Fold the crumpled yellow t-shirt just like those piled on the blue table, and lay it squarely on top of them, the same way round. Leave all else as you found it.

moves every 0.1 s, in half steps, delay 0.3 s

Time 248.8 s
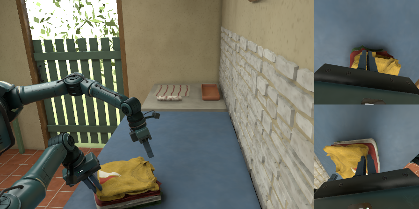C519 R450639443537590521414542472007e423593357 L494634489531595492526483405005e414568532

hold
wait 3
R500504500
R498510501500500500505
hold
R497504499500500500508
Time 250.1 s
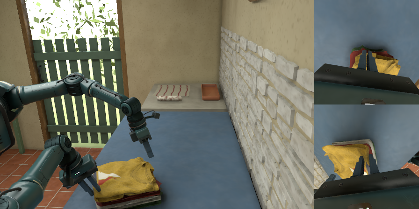C519 R448640442537590521414542472016e422594356 L494634489531595492526483405005e414568532

R488502496
R490500496
R490498496e499492498
R490496498
R490492498
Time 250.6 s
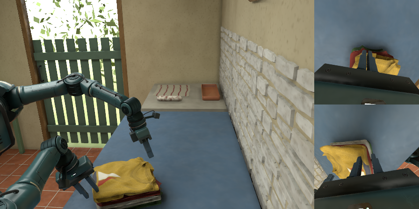C519 R445641442537590521414542472028e422594355 L494634489531595492526483405005e414568532

R492476497
R497456499
R498446501
R498450501
R499468498
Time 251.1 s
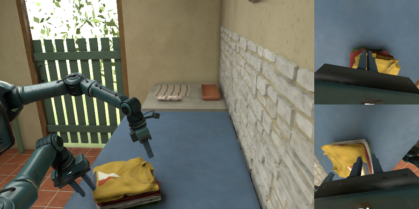C519 R442639441537590521414542472028e421592354 L494634489531595492526483405005e414568532

R500488500
hold
hold
R517498504497486497500 L496496500500500500504
R534496508493472494500 L489490500500500500505
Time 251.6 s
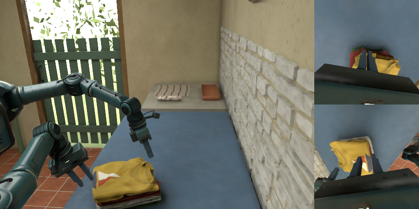C519 R442629441537590521414542472028e423588354 L494634489531595492526483405005e414568532

R541494509493466494500 L488488503
R539494510493466494503e502484499 L488490503498500501503
R541494509493466494500e503486501 L488492503
R541494509493466494500 L488490503497500499500
R539494510491466495500 L489490500
